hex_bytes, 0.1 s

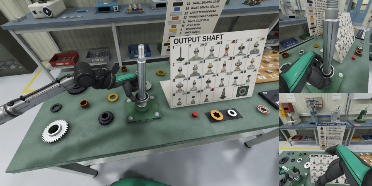R 300 -30 279, -61 79 7, 11 0 99, 96, tips 15 -12 123, 21 106 124, 4 106 125, -13 107 122, -28 104 102. L -2 336 281, 54 80 -26, -44 0 -90, 31, tips 15 -16 124, 15 -79 125, 6 -45 63, -10 -43 56, -22 -41 51. Base. Camera 431, -2 75 66, 100 3 0

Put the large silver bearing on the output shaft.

8008008008008008000008008008008008008008008008008008008008008008007B480185E800800800D5E800800800800800800800800800800800800800800800800800800
